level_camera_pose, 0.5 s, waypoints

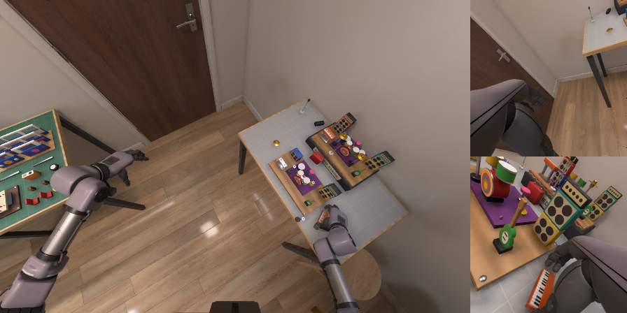R 423 887 39, 0 100 0, 56 0 83, 72, tips 15 3 125, 24 90 126, 5 89 125, -11 40 66, -27 38 60. L -392 677 204, 0 100 0, -38 0 -93, 96, tips 15 12 123, 26 -105 124, 5 -106 125, -16 -106 122, -40 -102 103. Base. Head 0 69. Camera 1707, 0 93 36, 100 0 0
R606722260500600500556500583072t500500500i500500500m500500500r500500500l500500500 L402669301500600500462500407096t500500500i500500500m500500500r500500500l500500500 B500500500 E500500

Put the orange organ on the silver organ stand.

R606723259500600500556500583058t500507500i500495500m500490500l500500499
